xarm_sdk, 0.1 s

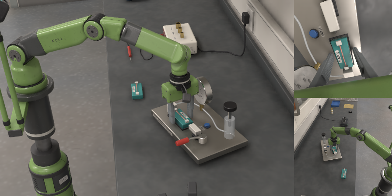R 510 -262 41, 0 0 -100, -94 -34 0, 56. Camera 328 -1527 941, 5 84 -54, 99 -10 -7
arm.set_servo_cartesian([509.9, -262.2, 40.8, -179.9, 0.0, -70.2])
arm.set_gripper_position(458)

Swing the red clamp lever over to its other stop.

arm.set_servo_cartesian([509.9, -262.2, 46.8, -179.9, 0.0, -70.2])
